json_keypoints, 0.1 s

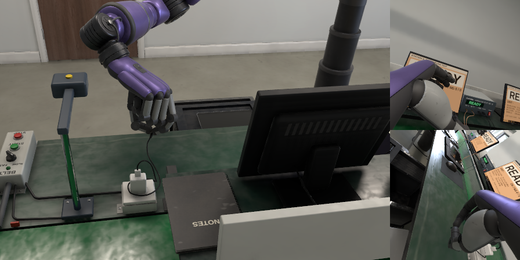R 502 -879 66, 28 -7 -96, 45 89 7, 0, tips 29 80 194, 31 105 197, 11 79 110, -18 75 98, -39 73 89. L 659 75 313, 39 -84 -39, -88 -22 -41, 168, tips 26 18 216, 37 -182 218, 7 -183 219, -22 -184 213, -49 -181 180. Camera 1531 -939 780, -81 16 -56, 17 98 3
{"right": {"points": [468.1, -870.9, 180.9, 497.5, -888.3, 65.5, 506.5, -870.5, 66.8], "thumb": [29.2, 79.6, 194.2], "index": [30.7, 104.8, 197.3], "middle": [11.3, 78.9, 109.9], "ring": [-17.9, 75.5, 98.1], "little": [-38.7, 73.2, 89.2]}, "left": {"points": [612.1, 175.4, 359.8, 575.7, 54.0, 275.0, 742.1, 96.1, 351.9], "thumb": [26.2, 18.5, 216.2], "index": [36.9, -182.3, 218.3], "middle": [7.0, -182.9, 219.3], "ring": [-21.9, -184.0, 212.7], "little": [-49.1, -180.7, 180.0]}}

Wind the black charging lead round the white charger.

{"right": {"points": [468.5, -888.8, 183.1, 499.6, -910.2, 68.8, 510.9, -893.8, 70.5], "thumb": [33.3, 100.6, 182.6], "index": [34.9, 82.3, 185.5], "middle": [11.3, 79.0, 109.9], "ring": [-18.2, 76.1, 97.6], "little": [-37.5, 73.3, 89.6]}, "left": {"points": [612.1, 175.5, 359.7, 576.1, 54.0, 274.9, 742.3, 96.5, 351.9]}}
